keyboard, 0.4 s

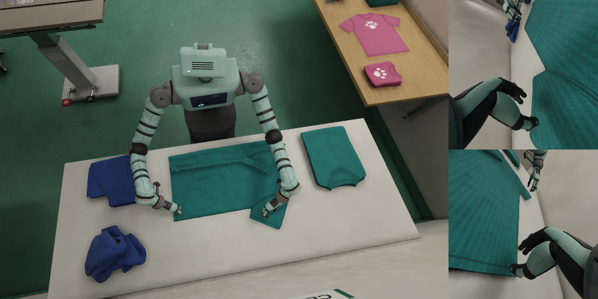R -250 1087 110, 1 99 -14, 94 -6 -33, 29, tips 12 19 104, 18 61 106, 3 61 105. L 229 1094 97, 10 91 -40, 88 11 47, 42, tips 13 -13 105, 18 -71 106, 3 -65 105. Base. Camera 1147, 0 93 37, 100 0 0

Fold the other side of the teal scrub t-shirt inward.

R> a1 f3 s5 i2 e13 l1 x1 L> d3 f2 s8 i5 q9 j4 x12 thumb 0 -1 -1 index 0 4 -1
